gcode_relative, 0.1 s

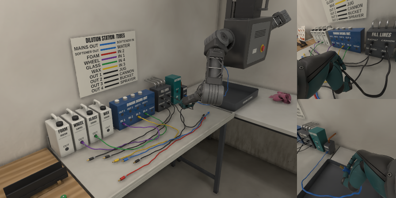R 324 -394 275, -22 41 -89, 97 10 -20, 1, tips 20 36 106, 19 59 108, 6 46 63, -10 44 56. L 251 213 124, 32 -25 -92, -65 -76 -2, 10, tips 17 -29 107, 17 -65 108, 6 -43 74, -10 -40 66. Base. Camera -599 1339 789, 68 -62 -39, -68 -73 -3

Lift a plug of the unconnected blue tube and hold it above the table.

T1 G91 G1 X0.0 Y0.0 Z0.0 A0.0 B0.0 C0.0 S0.0
T2 G91 G1 X-8.2 Y-13.7 Z-3.4 A0.5 B0.1 C-4.0 S10.0
